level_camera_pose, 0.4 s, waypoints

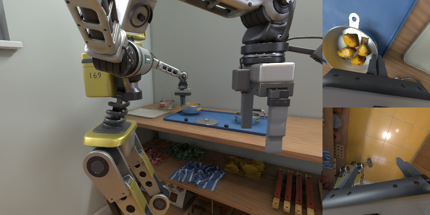R 171 120 327, 0 100 0, -10 0 -100, 110. L 147 267 1344, -1 100 0, -92 -1 40, 4. Base. Camera 332, -1 20 98, 100 4 0
R543530332500600500490500400110 L537567586499600500408499540004 B500500500

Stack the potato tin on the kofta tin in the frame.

L532539592500600500405500531000
